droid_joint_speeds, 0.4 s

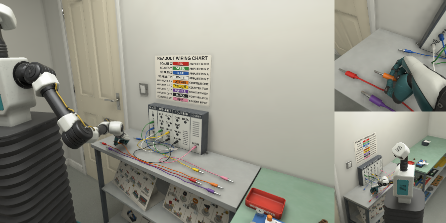R joints -24 40 108 40 -37 38, 364 -350 19, 11 45 -89, 95 -32 -4, 1, tips 18 35 105, 19 59 107, 7 44 64, -10 41 57, -22 41 52. Torso joints 421. Base. Camera -756 -965 595, 93 23 -28, 23 -97 -2

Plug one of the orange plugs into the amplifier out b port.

[0.14, 0.61, 0.02, -0.12, -0.29, 1.08, 1.00, -0.001, -0.002, 0.001, -0.001, 0.002, 0.001, 0.000, 0.000, 0.000, 0.000, 0.003, -0.001, 0.000, 0.000, 0.000, 0.000, 0.000, 0.000, 0.000]
